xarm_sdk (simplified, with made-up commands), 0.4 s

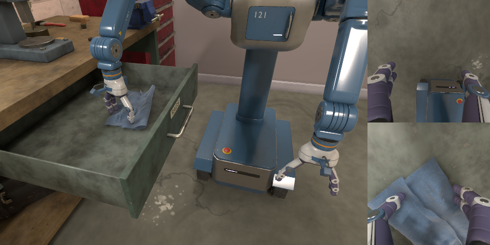R 546 -455 645, 0 1 -100, -42 -91 -1, 95, tips 0 -56 145, 12 55 147, -12 57 146. L 589 176 540, 5 -1 -100, 1 -100 1, 126, tips 0 75 145, 12 -74 147, -12 -74 147. Camera 1103 -30 1085, -76 -26 -59, -30 95 -3
right.set_servo_cartesian([545.7, -454.6, 644.8, -179.7, 0.0, -25.1])
right.set_gripper_position(642)
right.move_thumb(0.0, -56.2, 145.0)
right.move_index(11.5, 55.2, 146.8)
right.move_middle(-11.5, 57.1, 146.0)
left.set_servo_cartesian([589.0, 176.1, 539.6, 179.6, -2.9, 0.5])
left.set_gripper_position(850)
left.move_thumb(0.0, 75.1, 145.4)
left.move_index(11.5, -74.0, 146.6)
left.move_middle(-11.5, -74.0, 146.6)

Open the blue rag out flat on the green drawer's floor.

right.set_servo_cartesian([533.5, -450.2, 687.5, -179.3, 0.1, -25.5])
right.set_gripper_position(630)
right.move_thumb(0.0, -55.8, 145.1)
right.move_index(11.5, 54.9, 146.2)
right.move_middle(-11.5, 54.9, 146.6)
left.set_servo_cartesian([589.3, 175.9, 539.3, 179.7, -2.9, 0.5])
